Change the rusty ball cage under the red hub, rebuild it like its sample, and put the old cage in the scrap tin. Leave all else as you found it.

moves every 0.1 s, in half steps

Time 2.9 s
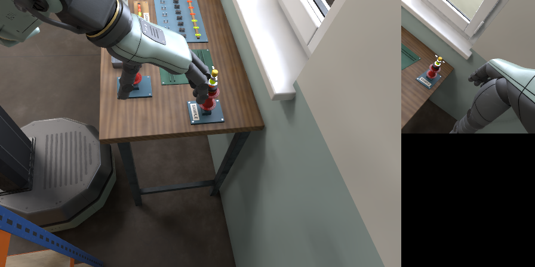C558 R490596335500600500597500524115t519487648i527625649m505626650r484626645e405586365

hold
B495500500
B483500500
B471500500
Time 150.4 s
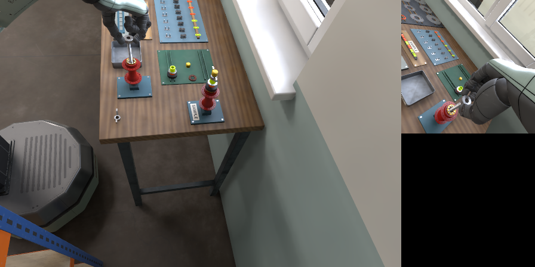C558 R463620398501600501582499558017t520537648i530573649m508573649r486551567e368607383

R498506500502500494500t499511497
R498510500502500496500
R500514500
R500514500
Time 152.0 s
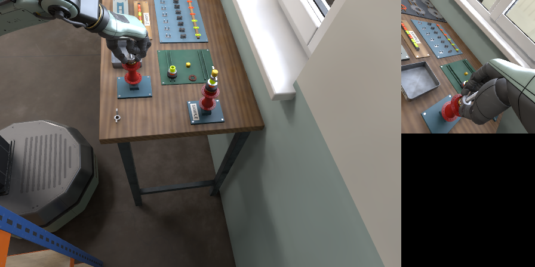C558 R463637398504600502582496558017t519537648i531573649m508573649r486551567e358608384

R500502500t500508498
hold
Ri499496499
Rt500507499i499497499m500497499
Rt500502500i500499500m500499500
Rt500499500i500501500m500501500
hold
Ri500501500m500501500
Rt500499500i500501500m500501500
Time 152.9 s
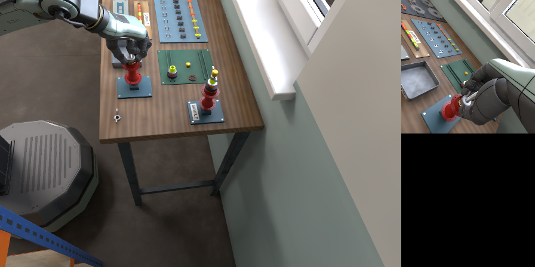C558 R463637398504600502582496558020t519535648i531574650m508574649r486551567e358608384

R498500502t500497500i500503500m500503500
R488500518t501493500i500507500m500508500r500499503
R479498530t501495500r500497507
R472498517t501498500i500505500r500497508
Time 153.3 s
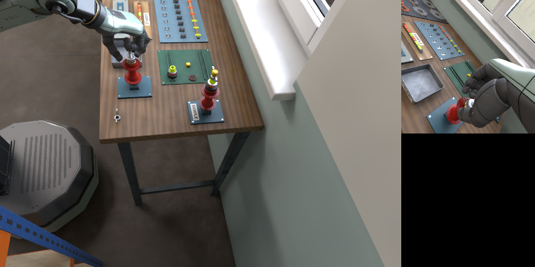C558 R460637402504600502582496558033t519529649i531581650m508582649r486549572e356609385

R480498488r500499507
R513500452r500500506
R544502429m500499500
R553500463
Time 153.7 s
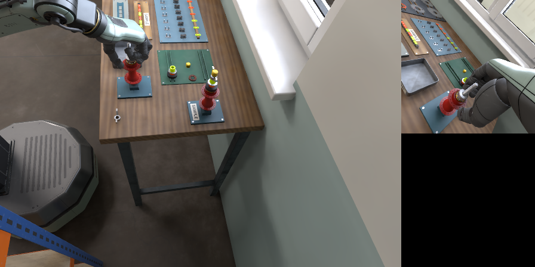C558 R464637392504600502581496558035t520530648i531585650m508583650r486548580e359608384

R540500515i499496500
R503498556
R465498565
R447500533
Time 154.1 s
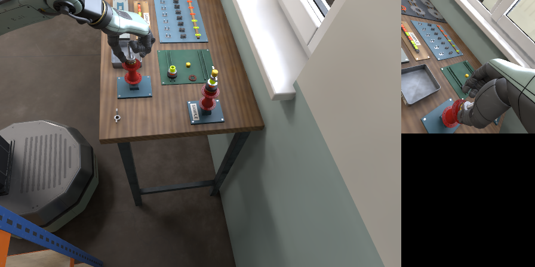C558 R463637402503600501581496558036t519528649i531582650m508583650r486548580e359608385

R454502489t503505500
R497502444t500501500
R540500427
R553500465
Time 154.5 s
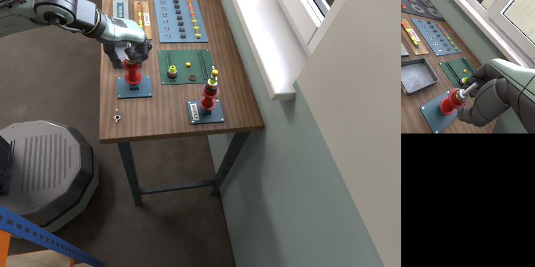C558 R464637392504600502581496558035t519530649i531585651m508583650r486549580e358608384

R540500515
R501498554
R465498565
R449500535
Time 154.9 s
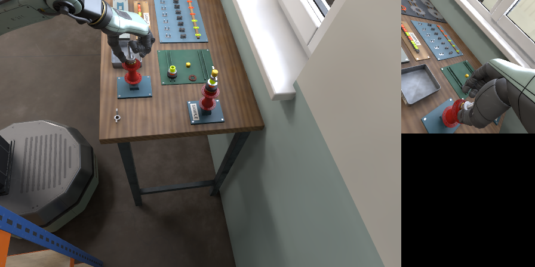C558 R463637402504600501581496558036t518528649i531583650m508583650r486549580e359608385

R456502489t503504500
R497502444t501501500
R540502427
R553502463
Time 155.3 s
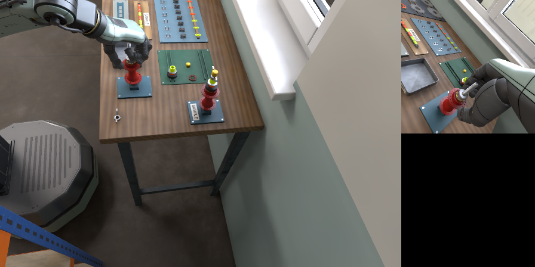C558 R465637392504600502581496558035t520530649i531585651m508583650r486549580e358608384

R540500515
R501498556
R465498565
R447500533
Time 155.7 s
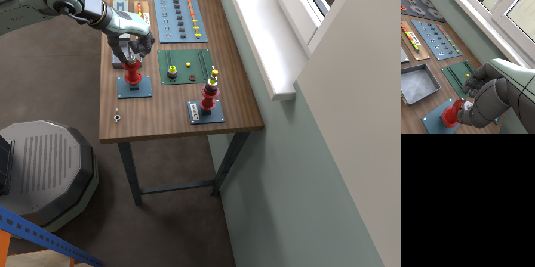C558 R463637402504600501581496558036t519528649i531583650m508583650r486549580e359608385

R456500489t502505500
R499502446t501501500
R540502427
R551502463
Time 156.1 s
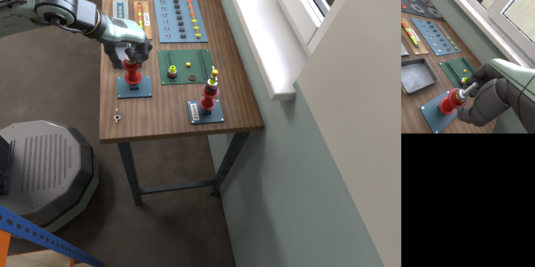C558 R465637392504600502581496558035t520530649i531585651m508583650r486549580e358608384

R540500515i499496499
R501498556
R465498565
R447500535t501502500
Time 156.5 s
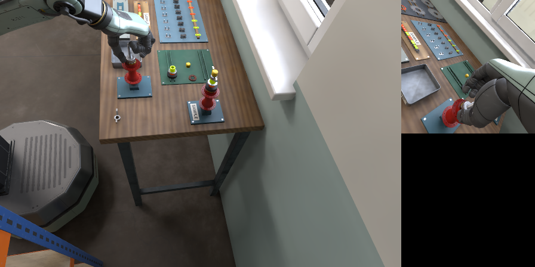C558 R463637402504600501581496558036t519528649i531582650m508583650r486549580e359608385

R454502491t502505499
R497502444t500501500
R540500427
R553500463
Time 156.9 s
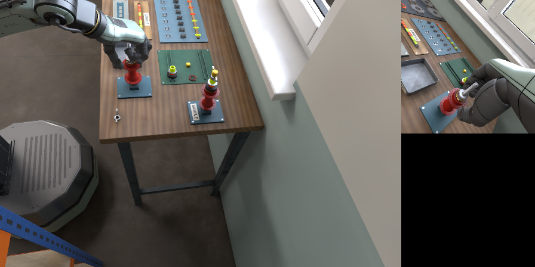C558 R464637392504600502581496558036t519529649i531585650m508583650r486549580e358608384

R540500515
R503498556
R465498565
R447500533
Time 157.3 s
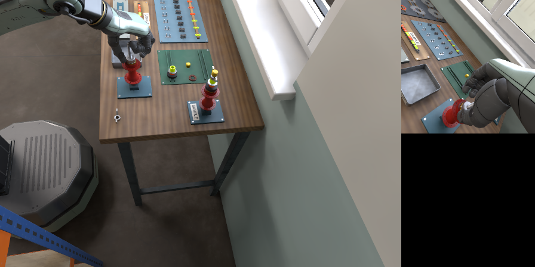C558 R463637402503600501581496558036t518527649i531583650m508583650r486549580e359608385

R456502489t503505499
R499502446t501502499
R540502427
R551502463t500499500
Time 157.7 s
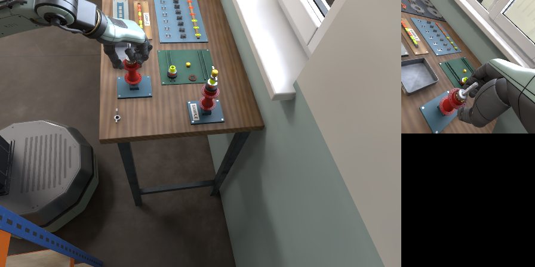C558 R465637392504600502581496558035t520530648i531585650m508583650r486549580e358608384

R540500515
R501498556
R465498565
R447500533
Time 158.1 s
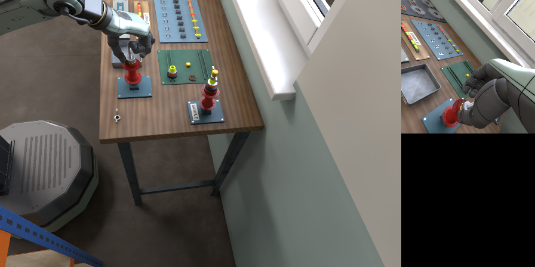C558 R463637402504600501581496558036t519527649i531583650m508583650r486549580e359608385

R456502489t502505500
R497502446t500502500
R536500425
R535502443
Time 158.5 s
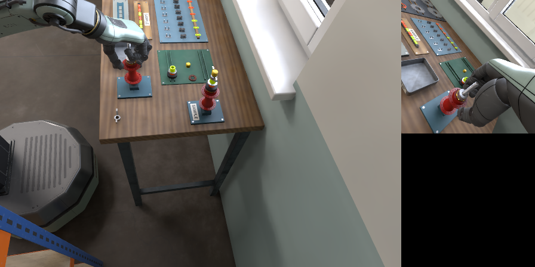C558 R464637392504600502581496558036t519530649i531586650m508583650r486549580e358608384

R515502476t500499500
Ri500497500
Ri500499500
hold
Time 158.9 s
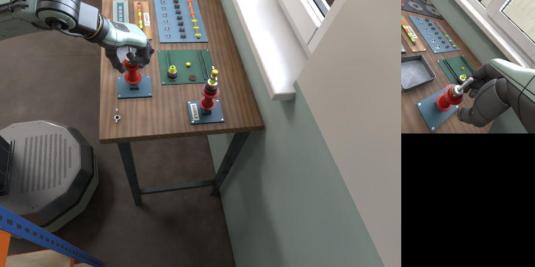C558 R464637390504600502582496558034t519529649i531583650m508583650r486549580e360608383

hold
R516500520
R527498541
R501498558
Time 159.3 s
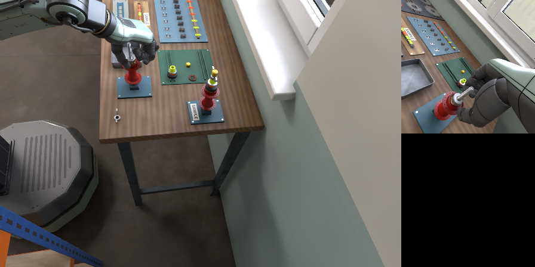C558 R468637396504600502582496558034t519529649i531582650m508583650r486549580e363608383

R467500563
R447502533
R454502489t503505500
R497500446t501502500
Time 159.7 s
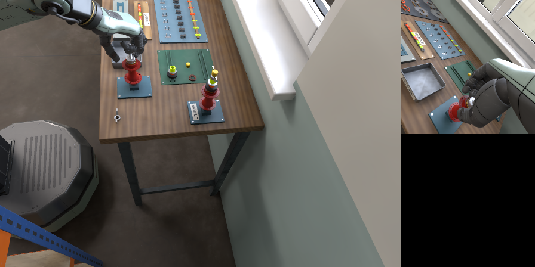C558 R459637400504600502581496558035t520529649i531582650m509585650r486549580e354609385

R540500427t500501500
R553502463i500501500
R540500515i499496500
R501498556i500499500
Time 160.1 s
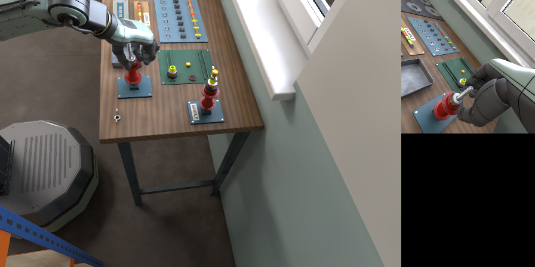C558 R468637396503600502582496558034t520530649i531583650m508583650r486549580e363608383

R463498565
R447500533
R456502491
R497502446
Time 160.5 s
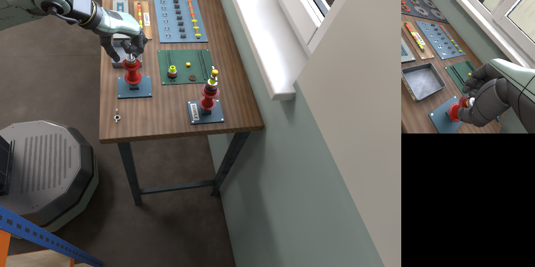C558 R459638400504600502581496558035t519529649i531582650m509585650r486549580e354609385

R540502427
R553500461
R540498515
R501498556
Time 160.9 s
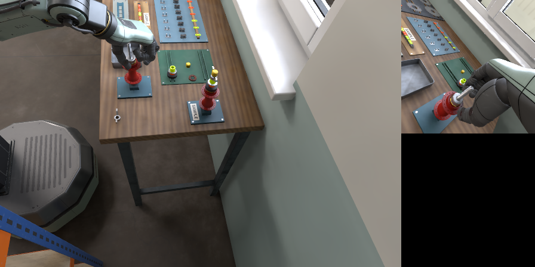C558 R468638396503600502581496558034t519530649i531583650m508583650r486549580e363608383

R465498565
R447500533
R454502491t504505499
R497504446t501501500
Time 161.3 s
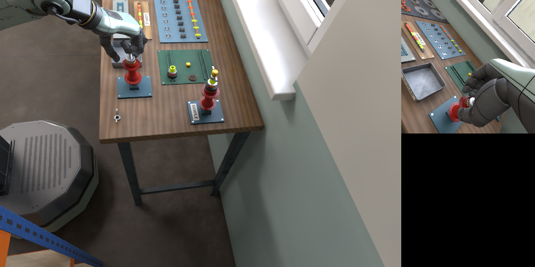C558 R459638400504600502581496558035t520530649i531583650m509585650r486549580e354609385

R540502427
R553500461
R540498515
R501498556
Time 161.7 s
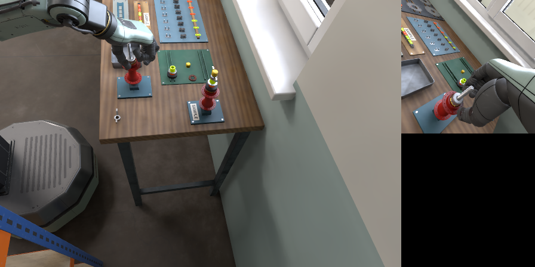C558 R468638396503600502581496558034t520530649i531583650m508583650r486549580e363608383

R467498565
R461500539
R474502505t503505499
R497502476
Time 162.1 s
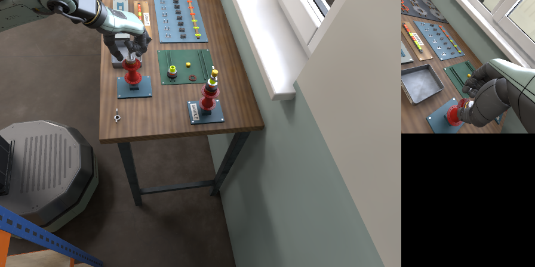C558 R461638402504600501582496558034t520530649i531583650m508583650r486549580e356609385

R513500466
R514500478t500499500
R504500494
hold
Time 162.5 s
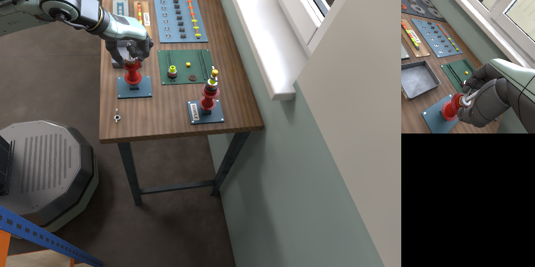C558 R463638398504600502582496558034t520529648i531583650m508583650r486549580e358608384

hold
Rt500501500i500498500m500498500
Rt500504500i500494500m500495500
Rt500508500i500491500m500492500
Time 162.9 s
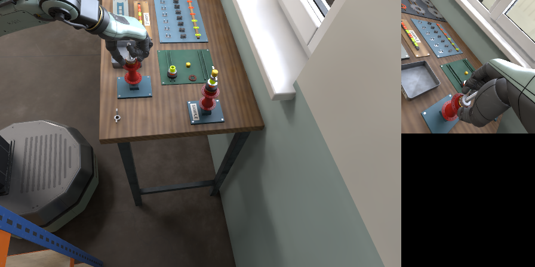C558 R463638398504600502582496558028t520532648i531579650m508579650r486549580e358608384

R500500500t500510500m500490500
Rt500509500i500494500m500495500
Rt500499500i500498500
Rt501509497i499494498m500495498r500500498
Rt502521493i498489496m499490495r500500496
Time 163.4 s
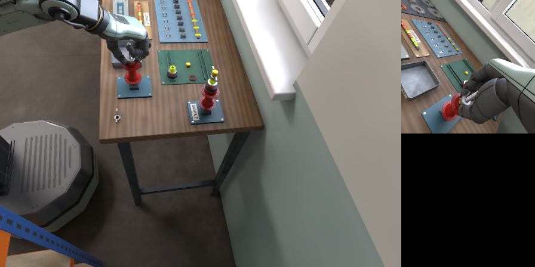C558 R463638398504600502582496558018t520536649i531573650m508574650r486549579e358608384

R500500500500504500500t503530488i497486494m499486493
R500500500500526500500t503529489r500500496
R500500500500550500500t503529489i497485495m499486494r500500497
R500500500500560498500r500500497
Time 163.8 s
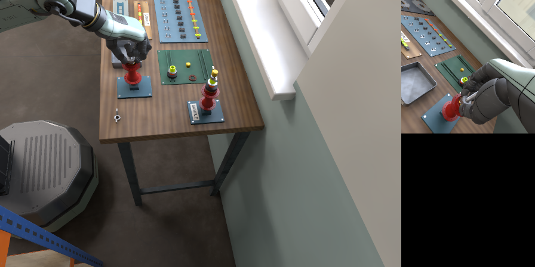C558 R463638398503600501591496541015t519538648i531571649m508573650r486549574e354609385

R502500498500562498500r500501497
R502500498500562500500
R502500496498560500500i498488495m500484493r500501497
R502500496498558500500
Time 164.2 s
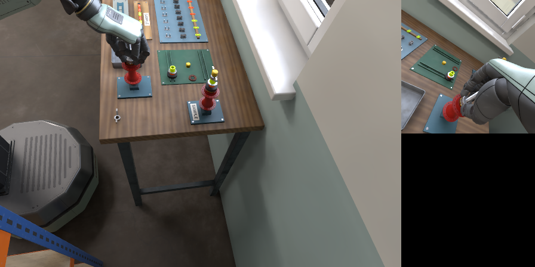C558 R463638398504600500600496496014t515539648i531570649m508573650r486550571e349609386

R502500496498538500500t509528490m499485493r500501497
hold
hold
R500498494500502500500t513528490r500501499
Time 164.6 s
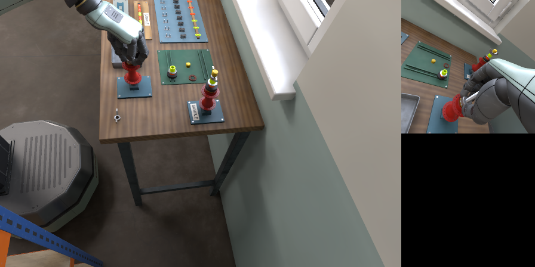C558 R463638398505600498598495480013t513539647i531569649m508573650r486551568e350609386

hold
hold
R500500496500500502500t511523493i497491497m500488495
Rt504509498i499497499m500495498
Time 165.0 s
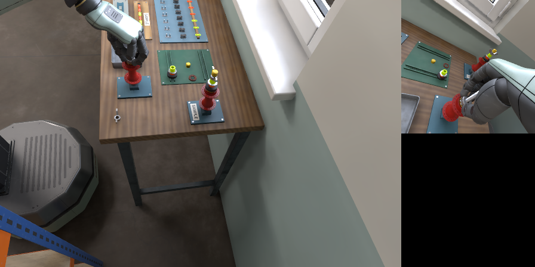C558 R463638398505600498598495480013t514539648i531569649m508573650r486552567e350609386

Rt500499500i500500499m499500500
Ri500501500m500501500
R500500496
Rt501500500i499500500m500501500
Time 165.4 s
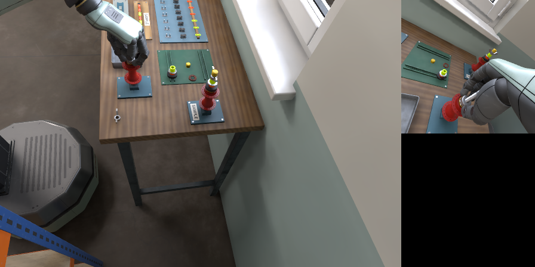C558 R463638398504600498598495480017t513537648i532572649m508574650r486552567e350609386

Rt500498500i499502500m500503500
R500498498t502494500i499507500m500506500r500499503
R500482498t504490500i500512500m500509500r500497507
R500464500t504489501i499515500m500511500r500497508
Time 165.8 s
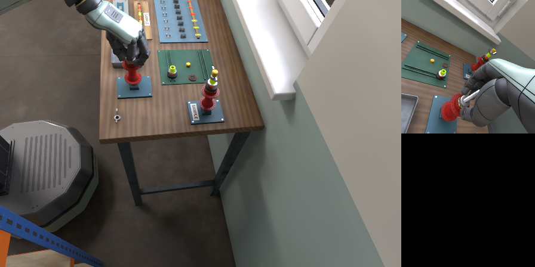C558 R463636397504600498598496479030t516531648i531579650m508580650r486550571e350609386

R500450502t503492501i500510500r500499507
R500442502m501505500r500500505
R500438500t501499500
R502442502500502502500t501500500r500500502
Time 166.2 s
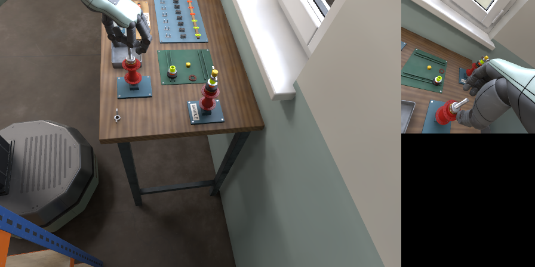C558 R463624398504600498598495480046t519524649i531589650m508589650r486549578e356609387

R520462510500510502500
R542486521500518502500
R561516531502526502500
R573540536502532502500
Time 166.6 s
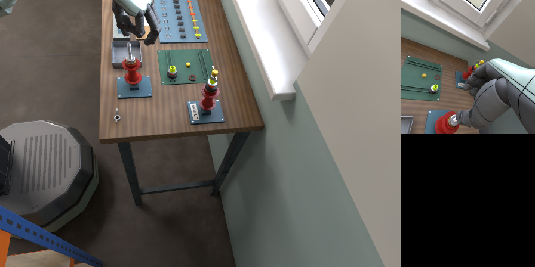C558 R471620402503600499594497467046t519524649i531589650m508589650r486549579e367607390

R575550538502536502500
R575552536502534502500
R571556534500532502500
R563564531500530500500
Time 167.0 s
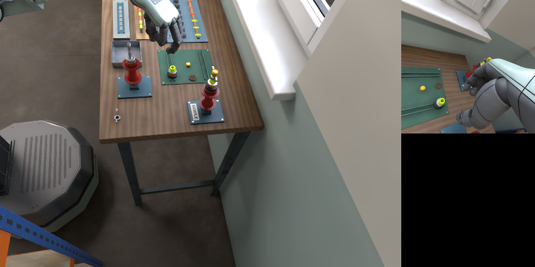C558 R487632410500600499583500444046t519524649i531589650m509589650r486549579e383602397

R542578521502520500500
R522592512502510498500
R506580504
R500558500
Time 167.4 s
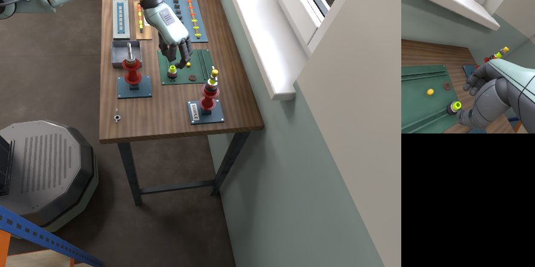C558 R493649414499600500577500436046t519524649i531589650m509589650r486549579e387600400

R498532498
hold
R500502498500500500500
hold
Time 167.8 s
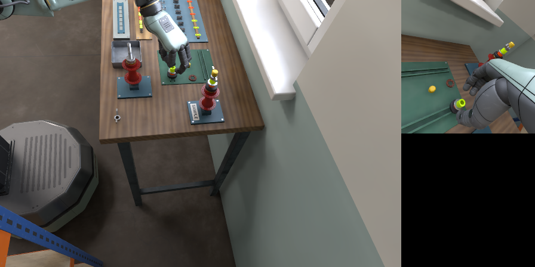C558 R493653413500600500577500436046t519524649i531589650m509589650r486549579e386600400

hold
R500512500
R500528500
R500544500
